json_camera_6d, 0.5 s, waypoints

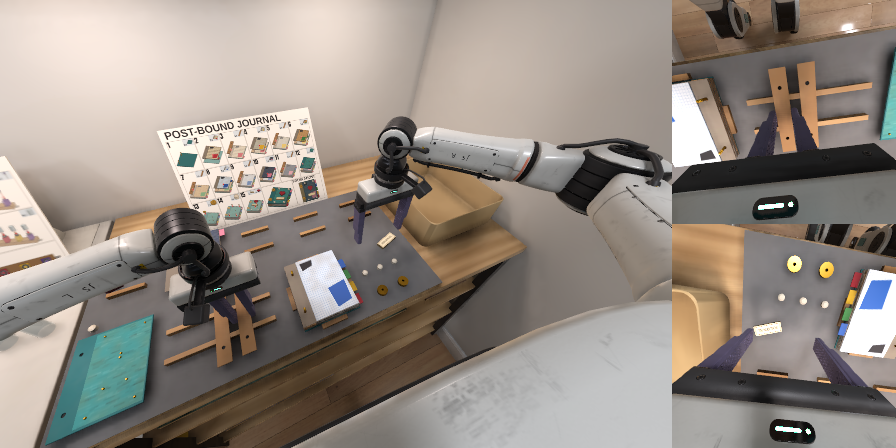R 114 18 603, 0 68 73, -91 30 -28, 113. L -205 194 491, 0 69 73, -92 29 -28, 27. Base. Camera 528, 0 -69 -73
{"right": {"position": [0.114, 0.018, 0.603], "rotation": [0.411, 0.665, -0.624, -0.912, 0.302, -0.280], "gripper": 0.113}, "left": {"position": [-0.205, 0.194, 0.491], "rotation": [0.403, 0.665, -0.629, -0.915, 0.293, -0.277], "gripper": 0.027}, "base": [0.000, 0.000, 0.000]}

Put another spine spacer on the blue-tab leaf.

{"right": {"position": [0.114, 0.018, 0.603], "rotation": [0.400, 0.669, -0.626, -0.917, 0.295, -0.270], "gripper": 0.113}, "left": {"position": [-0.154, 0.149, 0.475], "rotation": [0.403, 0.665, -0.629, -0.915, 0.293, -0.277], "gripper": 0.017}, "base": [0.000, 0.000, 0.001]}
